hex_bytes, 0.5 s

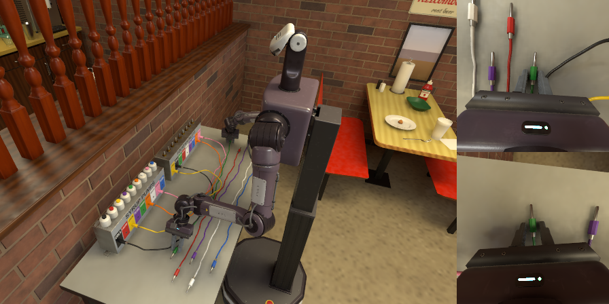R 63 1083 1582, 5 91 42, 99 0 -10, 27. L -176 1083 742, -14 90 -40, -94 0 33, 21. Base. Camera 1878, 3 60 80, 100 -5 0

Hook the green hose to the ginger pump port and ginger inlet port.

8018017FA800800800FF38048017FB800800800FFF800800800
